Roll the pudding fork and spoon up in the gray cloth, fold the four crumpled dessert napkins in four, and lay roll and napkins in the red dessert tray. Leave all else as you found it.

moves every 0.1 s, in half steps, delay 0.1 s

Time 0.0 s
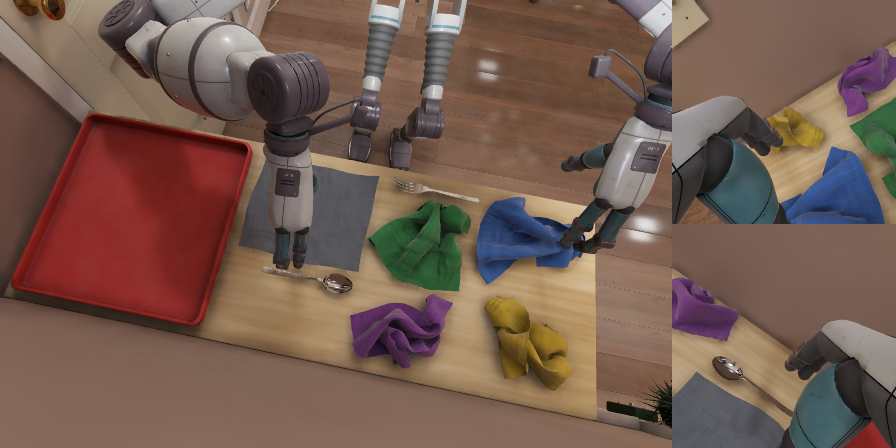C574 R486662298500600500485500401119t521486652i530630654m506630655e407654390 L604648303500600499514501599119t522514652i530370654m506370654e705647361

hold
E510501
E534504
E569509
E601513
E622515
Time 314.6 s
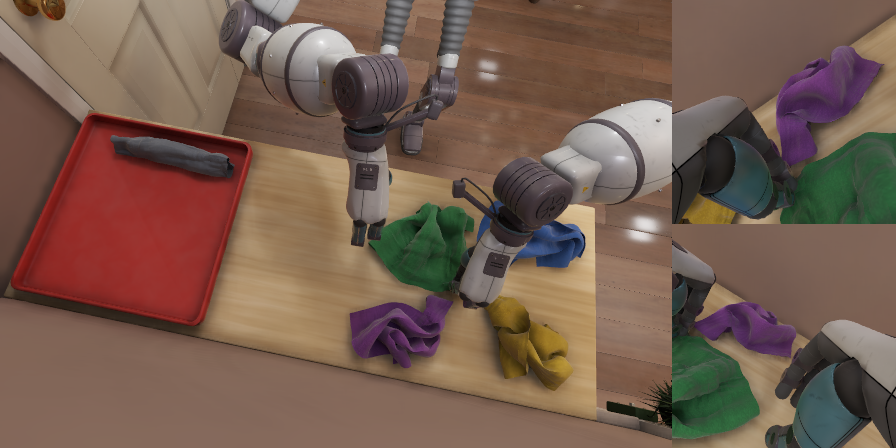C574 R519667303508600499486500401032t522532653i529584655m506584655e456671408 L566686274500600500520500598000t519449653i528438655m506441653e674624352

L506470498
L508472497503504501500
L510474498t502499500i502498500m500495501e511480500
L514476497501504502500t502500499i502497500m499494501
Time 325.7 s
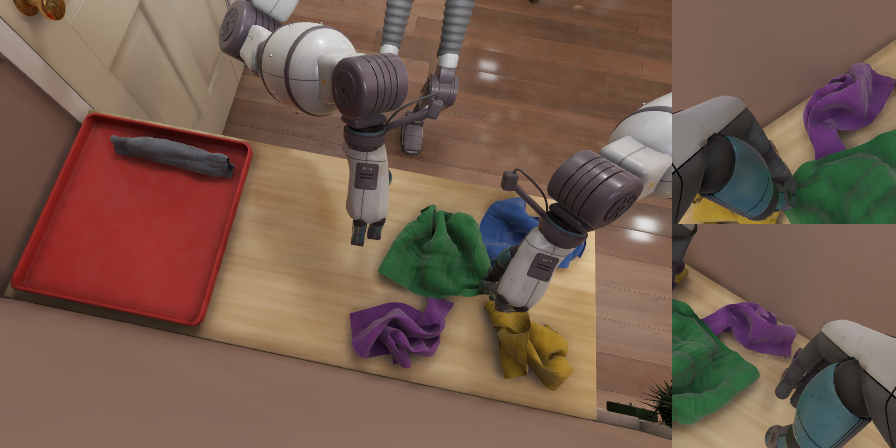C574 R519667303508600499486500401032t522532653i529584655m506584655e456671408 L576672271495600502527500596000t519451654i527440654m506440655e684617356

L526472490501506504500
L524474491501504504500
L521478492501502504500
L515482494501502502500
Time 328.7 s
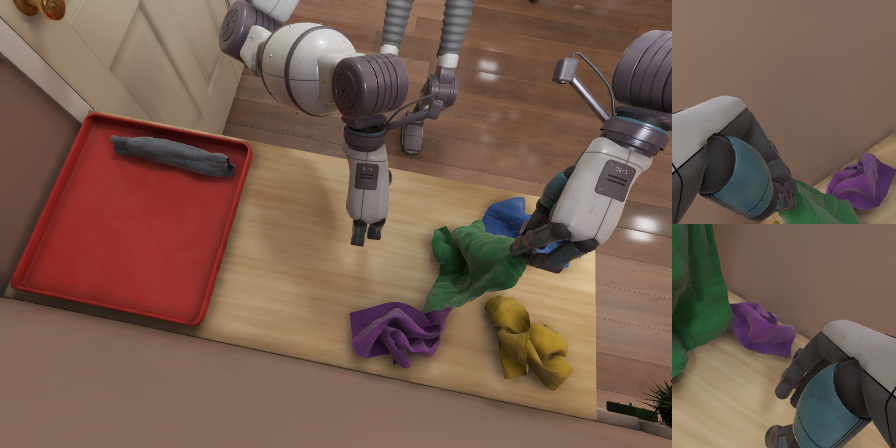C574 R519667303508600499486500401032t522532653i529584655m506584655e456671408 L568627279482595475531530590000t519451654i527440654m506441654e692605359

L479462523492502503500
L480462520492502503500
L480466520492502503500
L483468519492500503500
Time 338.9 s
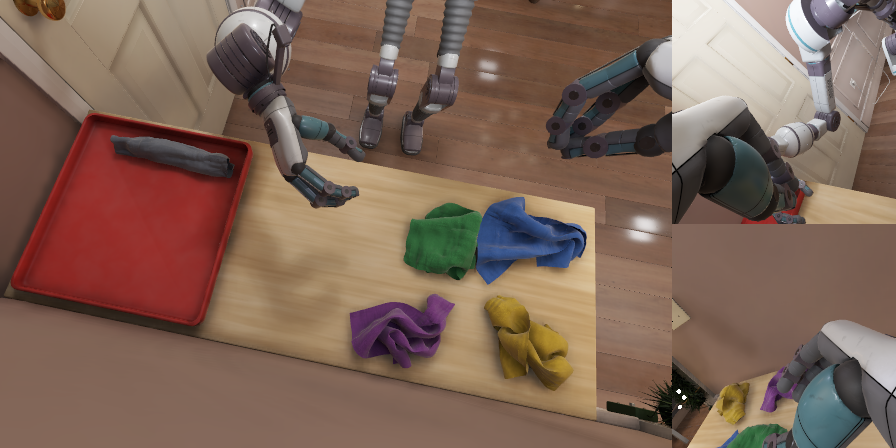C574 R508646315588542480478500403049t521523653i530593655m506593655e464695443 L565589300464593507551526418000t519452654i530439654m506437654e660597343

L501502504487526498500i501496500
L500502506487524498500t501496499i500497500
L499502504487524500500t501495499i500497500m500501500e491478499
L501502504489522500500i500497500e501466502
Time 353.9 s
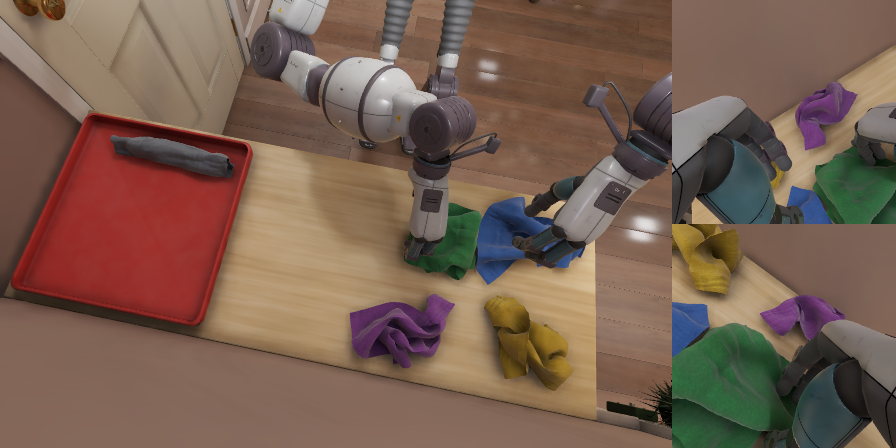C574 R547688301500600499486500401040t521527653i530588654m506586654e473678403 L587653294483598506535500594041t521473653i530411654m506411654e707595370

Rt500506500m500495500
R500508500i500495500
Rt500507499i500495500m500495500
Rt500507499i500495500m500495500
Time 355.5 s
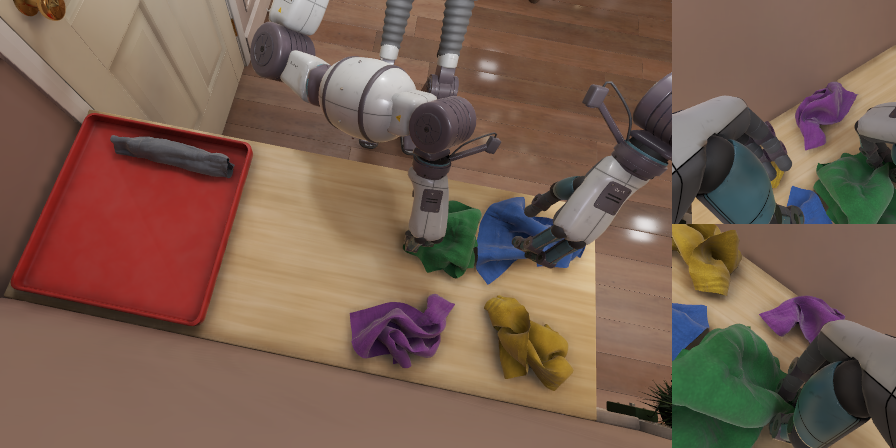C574 R547688301500600499486499401001t522544653i530567655m506563655e473678403 L587653294483598506535500594041t521473653i530411654m506411654e707595370

R501510502t500505500
Rt500506500
Rt500507500
Rt500505499
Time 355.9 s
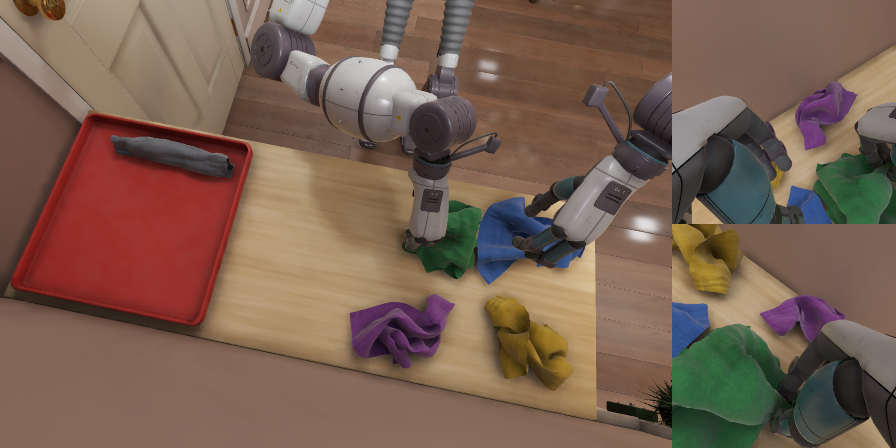C574 R547688301500600500486500401000t522547654i530567655m506562655e473678403 L587653294483598506535500594041t521473653i530411654m506411654e707595370

Rt501515495i499491497m501494497
R500508500t503528488i499482493m501490494
R500508500t504537482i499476489m501487492
Rm501487493
R500508500t504536483
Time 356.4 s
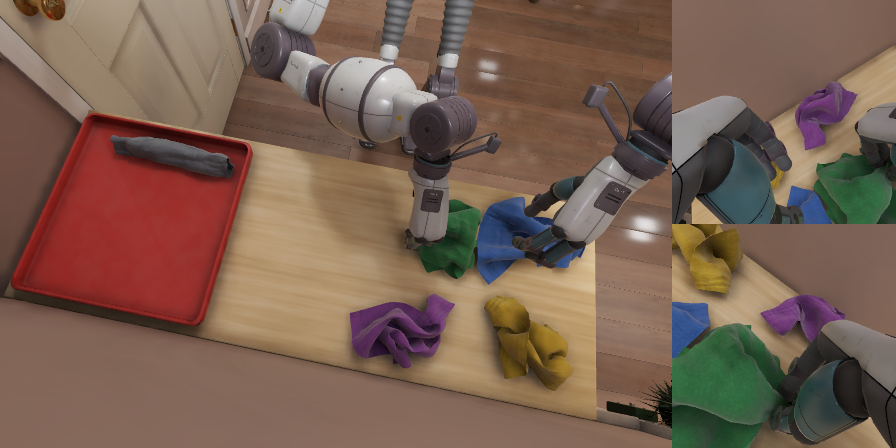C574 R547688302500600500486500401000t522549654i530566654m505561654e473678402 L587653294483598506535500594041t521473653i530411654m506411654e707595370

hold
R497510499
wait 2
R496500499500500500500
R489496500
R487488498499502498500
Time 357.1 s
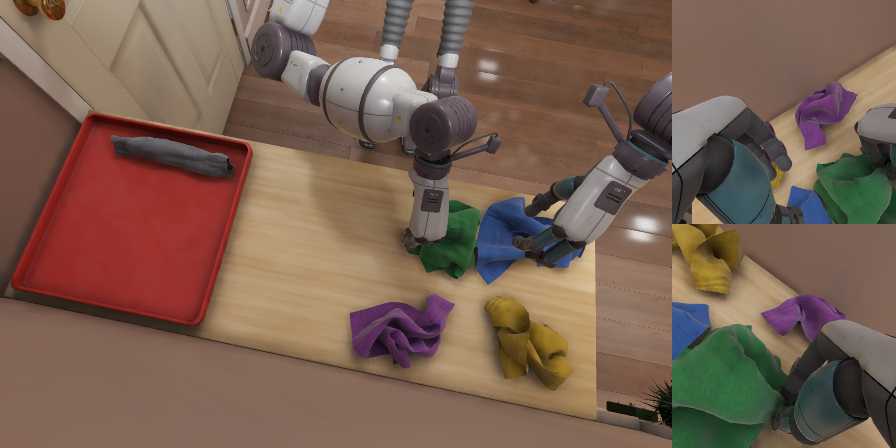C574 R547688302501600500486500401000t521550654i528566654m504559654e473678403 L587653294483598506535500594041t521473653i530411654m506411654e707595370

R485480499499502496500
R485472499500500494500
R482470498
R480470497501500496500
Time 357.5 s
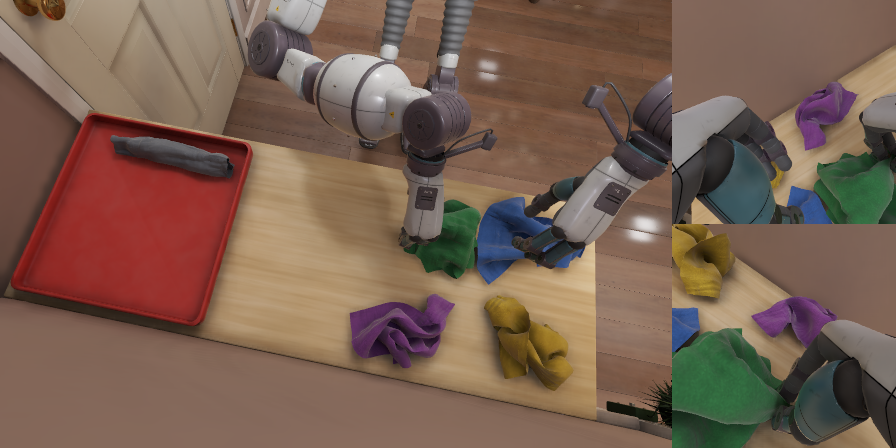C574 R544685301503600499486500401000t521550654i528566654m504559654e471678403 L587653294483598506535500594041t521473653i530411654m506411654e707595370

R480472499499502496500
R482472498498502494500
R485474499
R487478498501500496500
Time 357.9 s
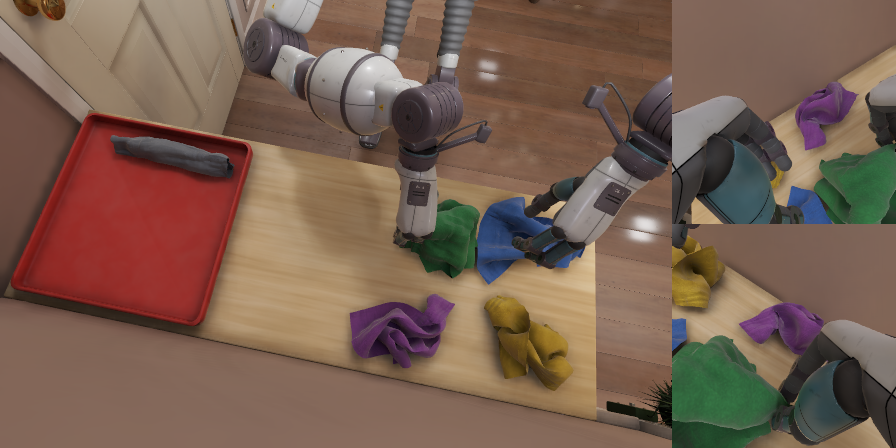C574 R540679301506600499485500401000t521550654i528566654m504559654e469676403 L587653294483598506535500594041t521473653i530411654m506411654e707595370

R491484499
R496492499
hold
hold
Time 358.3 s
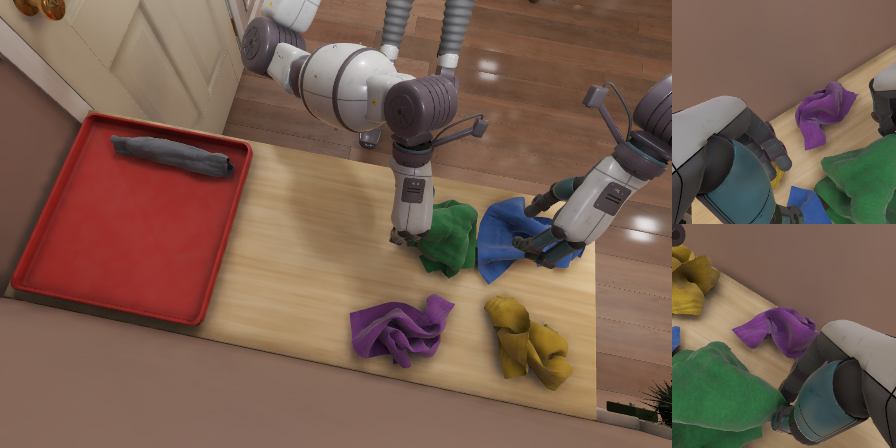C574 R538675301508600499485500401000t521550654i528566654m504559654e468675403 L587653294483598506535500594041t521473653i530411654m506411654e707595370

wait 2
R497494499497500499500
R497484499
R497476497496500499500
R499472496496500499500e491488493
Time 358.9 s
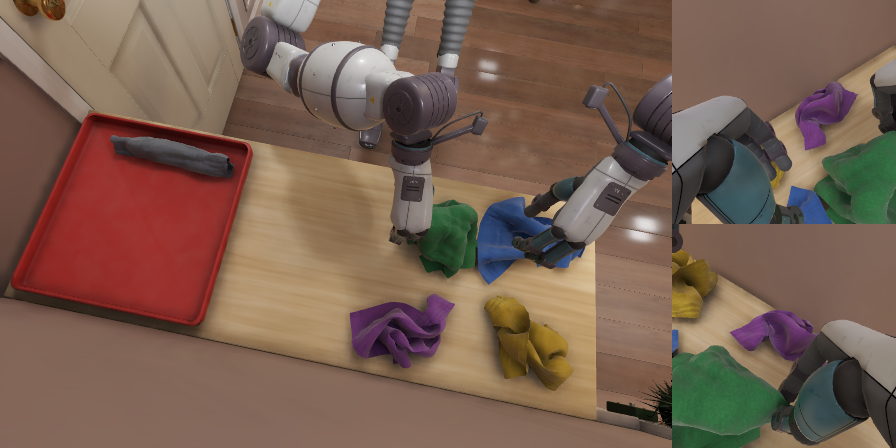C574 R538673301509600498485499401000t521550654i528566654m504559654e468675403 L587653294483598506535500594041t521473653i530411654m506411654e707595370

R497470497496500499500
R494464496493500498500
R494460496493500498500
R496458495493498498500
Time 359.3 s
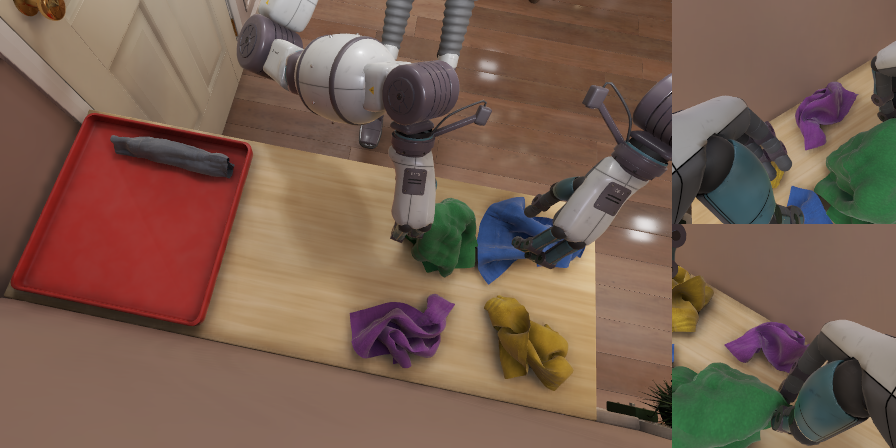C574 R537667299509599493485495401000t521550654i528566654m504559654e466673401 L587653294483598506535500594041t521473653i530411654m506411654e707595370

R496458495493498498500
R495458493491500499500
R493454494491500499500
R493452494491500499500
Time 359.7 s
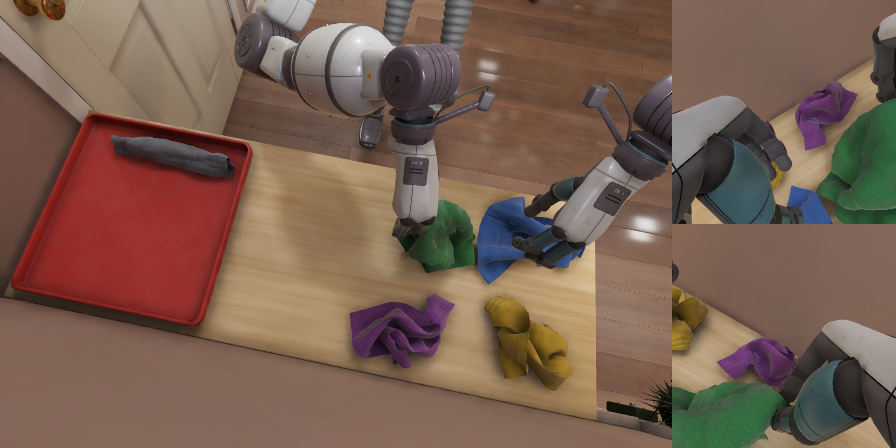C574 R536658298510599488486490402000t521550654i528566654m504559654e466671399 L587653294483598506535500594041t521473653i530411654m506411654e707595370

R494452496493500498500
R496454495492500496500
R496454495490500497500
R493454494491500499500e492482490
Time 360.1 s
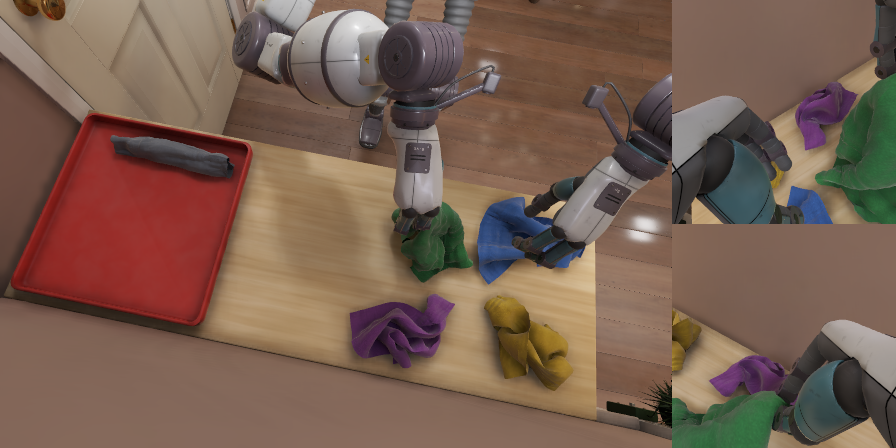C574 R535648297512598483486484402000t521550654i528566654m504559654e465668397 L587653294483598506535500594041t521473653i530411654m506411654e707595370

R493456494493500498500e491480488
R495458493493498498500
R496462495493498498500
R496462495493500498500
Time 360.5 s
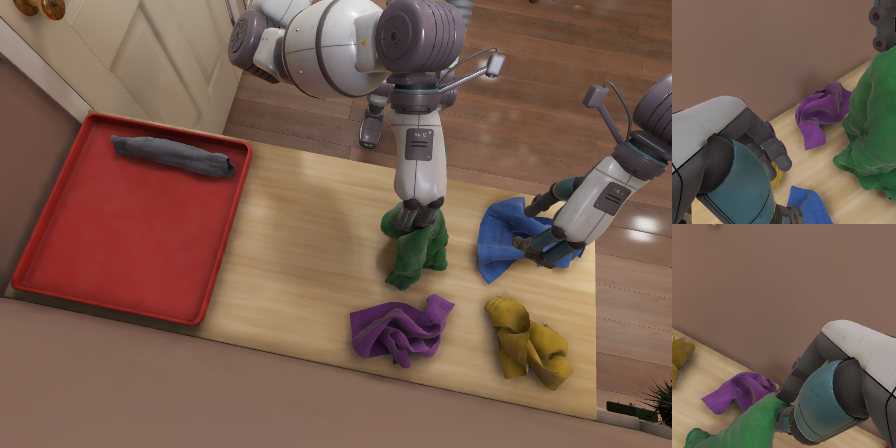C574 R534640296513597477486479403000t521550654i528566654m504559654e464665395 L587653294483598506535500594041t521473653i530411654m506411654e707595370

R497466497493500498500
R497470497
R497476497496500499500
R499480496496500499500
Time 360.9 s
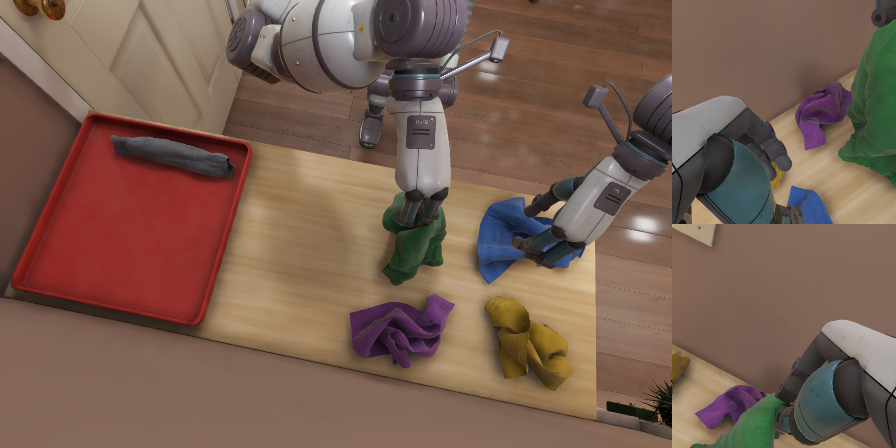C574 R534633295514596474486476404000t521550654i528566654m504559654e464662393 L587653294483598506535500594041t521473653i530411654m506411654e707595370

R499488498
R500494500
hold
hold
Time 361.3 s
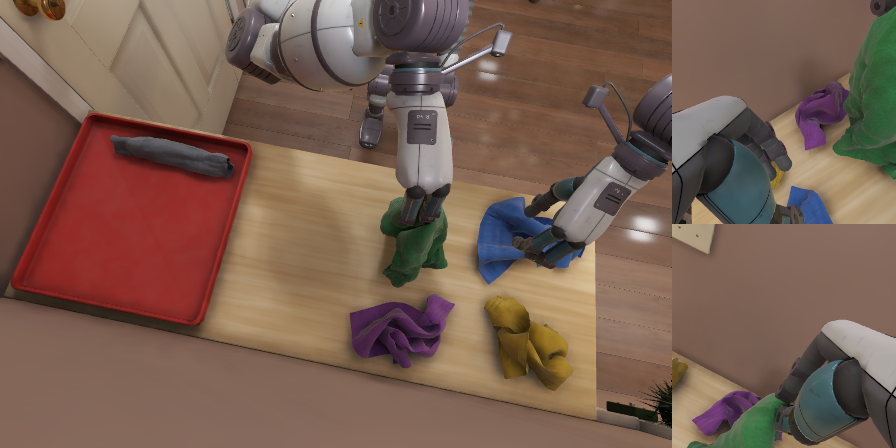C574 R533631294514595472486474404000t521550654i528566654m504559654e464662392 L587653294483598506535500594041t521473653i530411654m506411654e707595370

hold
hold
hold
hold
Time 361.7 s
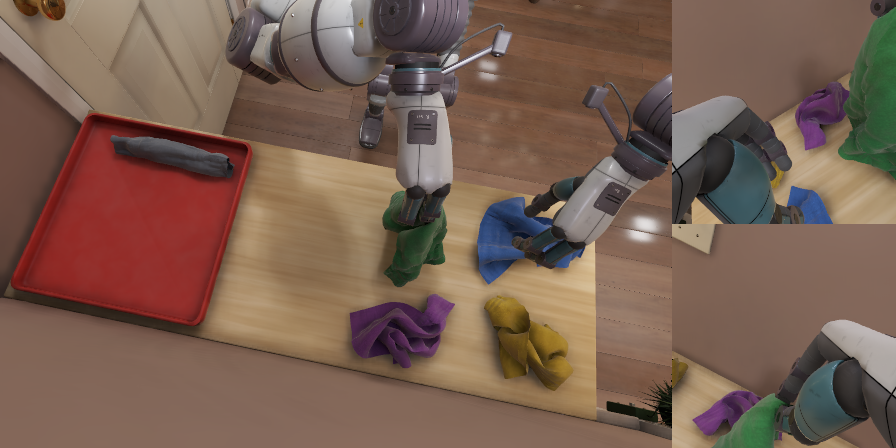C574 R533631294514595472486474404000t521550654i528566654m504559654e464662393 L587653294483598506535500594041t521473653i530411654m506411654e707595370

hold
hold
hold
hold
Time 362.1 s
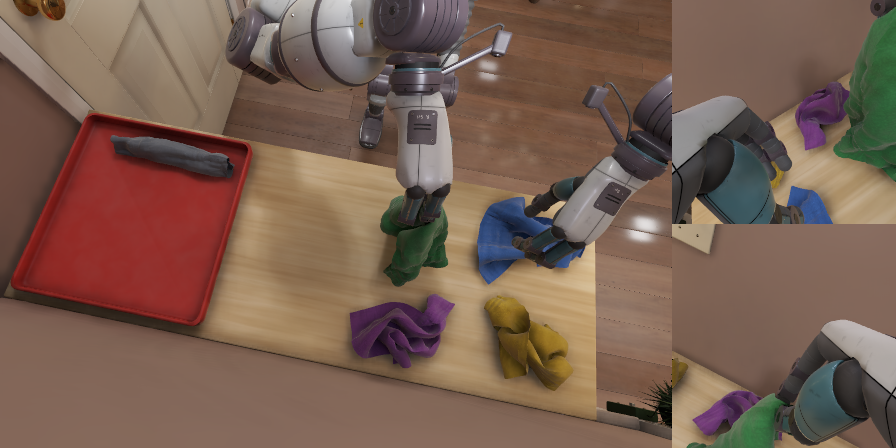C574 R533631294514595472486474404000t521550654i528566654m504559654e464662393 L587653294483598506535500594041t521473653i530411654m506411654e707595370

hold
hold
hold
hold
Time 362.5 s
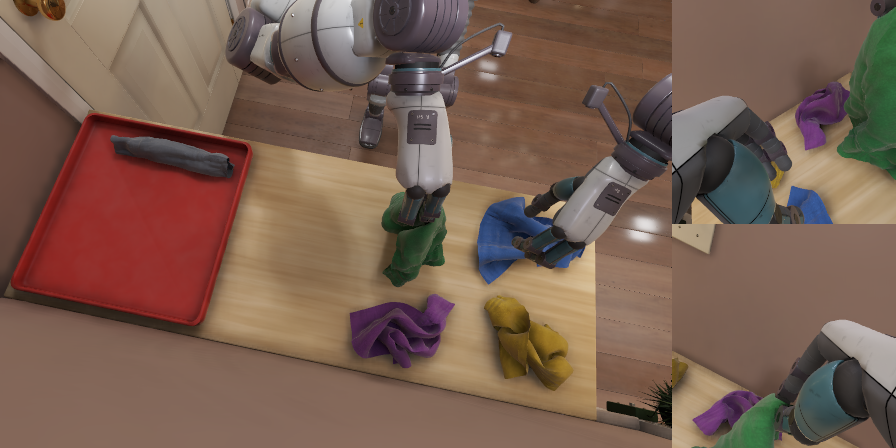C574 R533631294514595472486474404000t521550654i528566654m504559654e464662393 L587653294483598506535500594041t521473653i530411654m506411654e707595370

hold
hold
hold
hold
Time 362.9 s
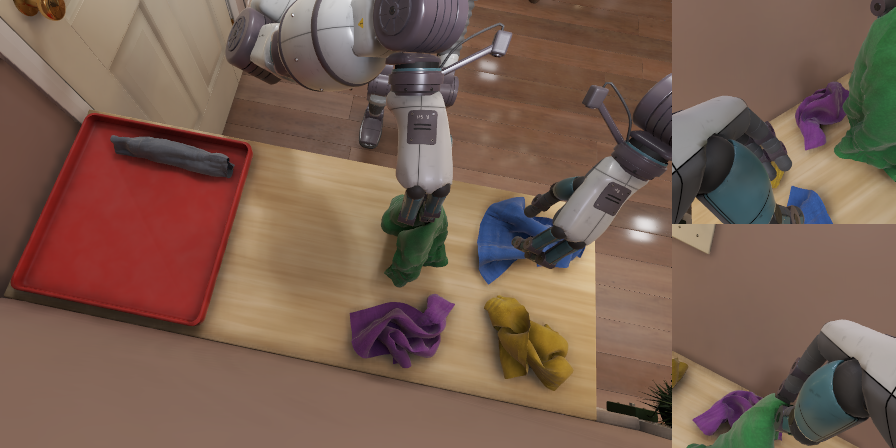C574 R533631294514595472486474404000t521550654i528566654m504559654e464662393 L587653294483598506535500594041t521473653i530411654m506411654e707595370

hold
hold
hold
hold
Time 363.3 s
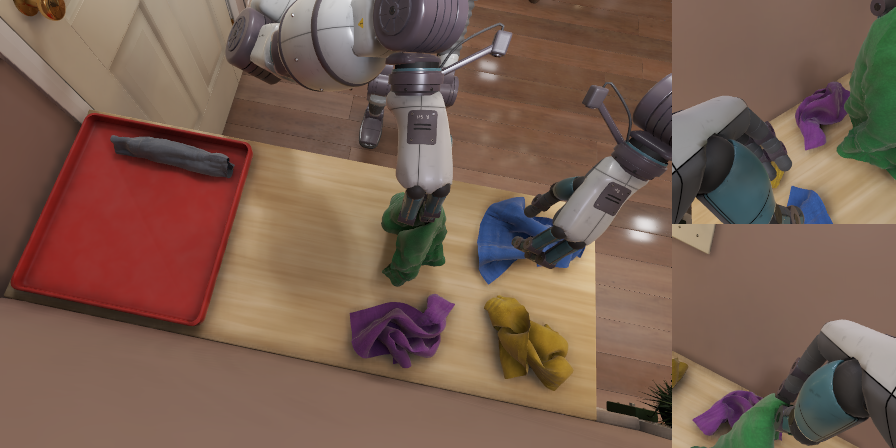C574 R533631294514595472486474404000t521550654i528566654m504559654e464662393 L587653294483598506535500594041t521473653i530411654m506411654e707595370

hold
hold
hold
hold
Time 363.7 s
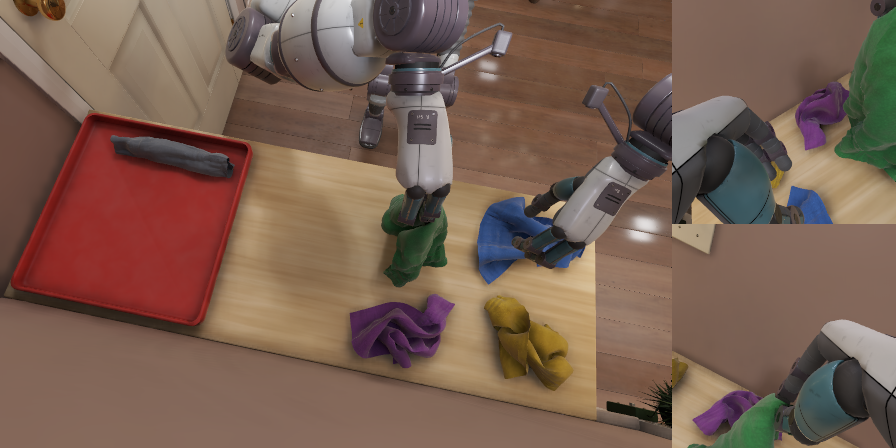C574 R533631294514595472486474404000t521550654i528566654m504559654e464662393 L587653294483598506535500594041t521473653i530411654m506411654e707595370

hold
R487498498500502500500
R473494497500504500500
R463492497501506502500
R456490497501506502500 L500500500
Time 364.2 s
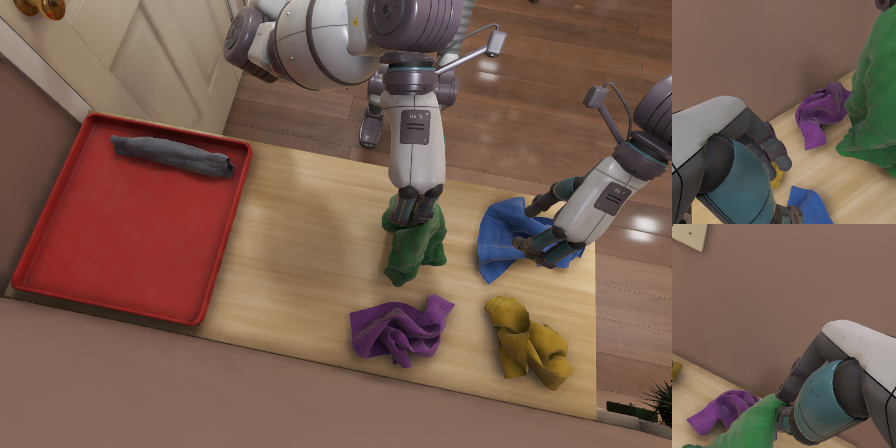C574 R529630294513595472484474405000t521550654i528566654m504559654e462661393 L587653294483598506535500594041t521473653i530411654m506411654e707595370

R450488497501506502500
R445488495501506502500
R443488495501508502500e470486511
R440488494501508502500e469484514
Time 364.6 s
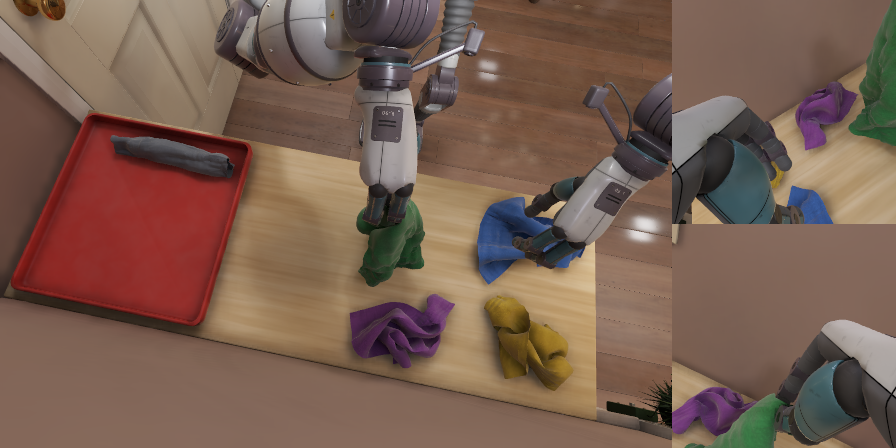C574 R520628293511595472481474405000t521550654i528566654m504559654e458659395 L587653294483598506535500594041t521473653i530411654m506411654e707595370

R436486494501508502500e469484514
R434486494501508502500
R432486495499510503500
R433486492499510503500
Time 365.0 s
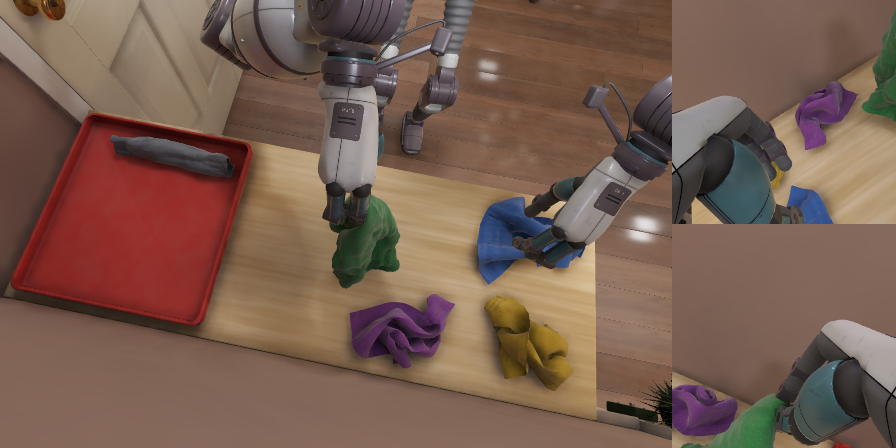C574 R507625292508596472476475406000t521550654i528566654m504559654e452656397 L587653294483598506535500594041t521473653i530411654m506411654e707595370

R433486492501510502500
R434486494501510502500
R437486496501508504500
R440488494499508504500
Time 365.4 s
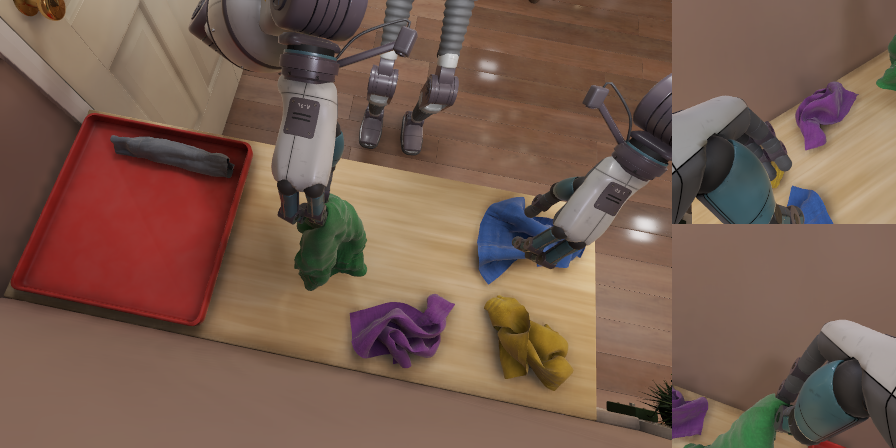C574 R493622291505596472470474408000t521550654i528566654m504559654e447654400 L587653294483598506535500594041t521473653i530411654m506411654e707595370

R444486493499508503500
R447488494501508502500e478482510
R452490496501508504500
R458490496501508504500
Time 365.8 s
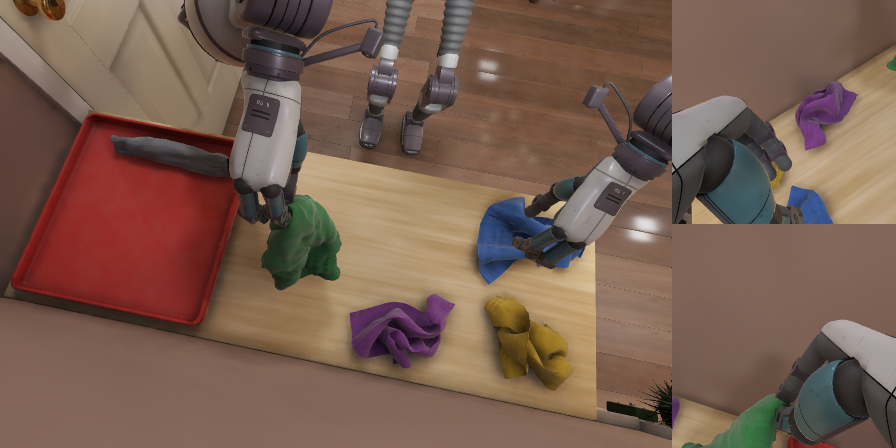C574 R482620290502596472466474410000t521550654i528566654m504559654e443651402 L587653294483598506535500594041t521473653i530411654m506411654e707595370

R467494497
R471492498501504502500
R480496499501504504500
R487498498
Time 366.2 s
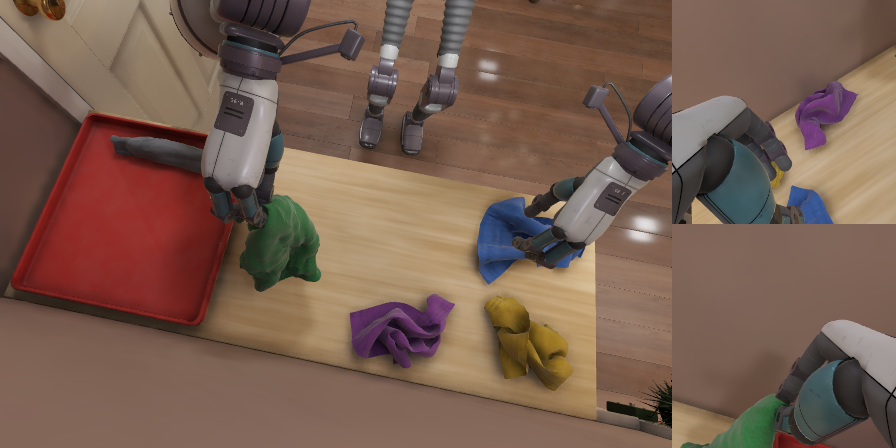C574 R475618289499596473463474411000t521550654i528566654m504559654e440648403 L587653294483598506535500594041t521473653i530411654m506411654e707595370

R496504499501502504500
R500510500
R504518499503502503500
R506528500
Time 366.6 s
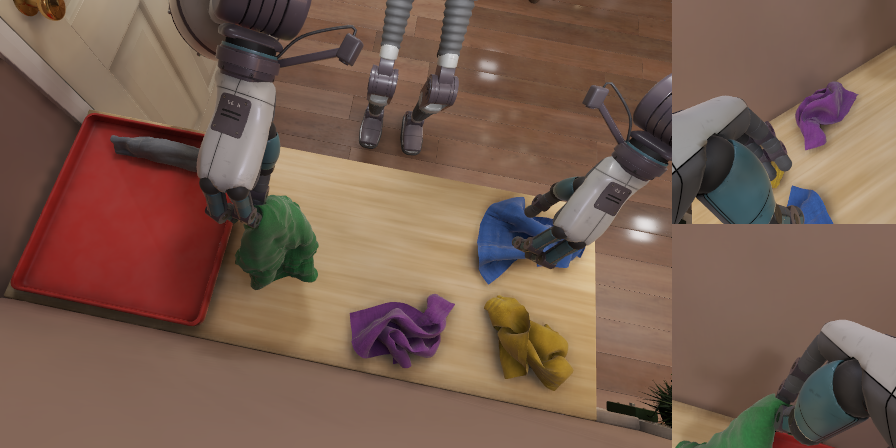C574 R474619289497596474462474411000t521550654i528566654m504559654e440648403 L587653294483598506535500594041t521473653i530411654m506411654e707595370

R508534499503502503500
R508540499503502503500
R510544498505502502500
R511548500505500502500
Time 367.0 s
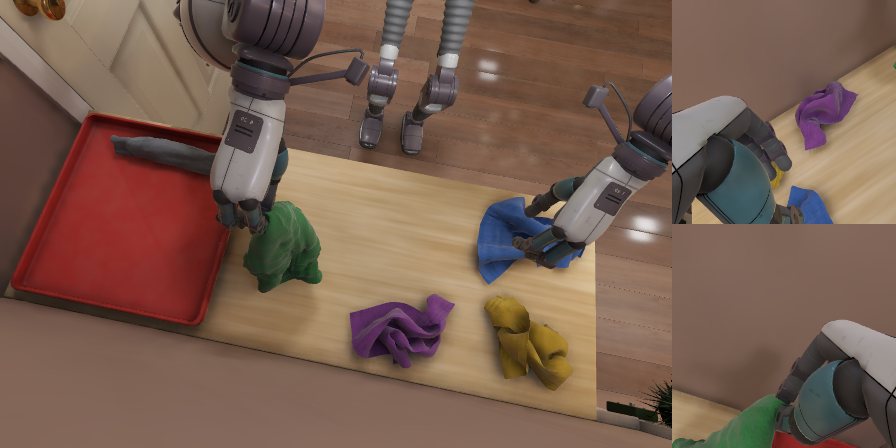C574 R475626289494597476461476411000t521550654i528566654m504559654e441650404 L587653294483598506535500594041t521473653i530411654m506411654e707595370

R511548502505500502500
R511548502503500503500
R513544502503502503500
R513542502505502502500e502510506
